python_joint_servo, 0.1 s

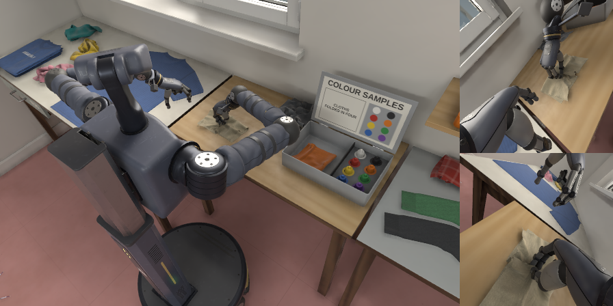R joints 75 12 -93 80 92 -47 -23, 499 114 16, -2 1 -100, 6 100 0, 0, tips 16 45 120, 23 59 123, 6 59 122, -10 40 62, -21 40 56. L joints 112 87 -119 131 74 -48 20, 424 290 114, 0 -1 -100, -88 48 0, 80, tips 14 1 124, 24 -94 126, 7 -94 125, -10 -40 66, -21 -39 60. Torso joints 600. Base. Camera -259 -649 1006, 47 47 -75, 61 -79 -11
right.servo_j([1.316, 0.207, -1.618, 1.401, 1.601, -0.824, -0.404])
right.gripper.move(0.000)
right.move_thumb(0.016, 0.045, 0.120)
right.move_index(0.023, 0.059, 0.123)
right.move_middle(0.006, 0.059, 0.122)
right.move_ring(-0.010, 0.040, 0.062)
right.move_little(-0.021, 0.040, 0.056)
left.servo_j([1.955, 1.523, -2.083, 2.290, 1.295, -0.841, 0.354])
left.gripper.move(0.080)
left.move_thumb(0.014, 0.001, 0.124)
left.move_index(0.024, -0.094, 0.126)
left.move_middle(0.007, -0.094, 0.125)
left.move_ring(-0.010, -0.040, 0.066)
left.move_little(-0.021, -0.039, 0.060)
torso.move(0.600)
base.move(0.000, 0.000, 0.000)

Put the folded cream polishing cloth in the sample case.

right.move_thumb(0.016, 0.044, 0.120)
right.move_index(0.023, 0.056, 0.124)
right.move_middle(0.006, 0.058, 0.123)
right.move_ring(-0.010, 0.040, 0.058)
right.move_little(-0.021, 0.040, 0.054)
left.move_thumb(0.015, 0.001, 0.124)
left.move_index(0.024, -0.093, 0.125)
left.move_middle(0.007, -0.093, 0.125)
left.move_ring(-0.010, -0.040, 0.065)
left.move_little(-0.021, -0.039, 0.059)
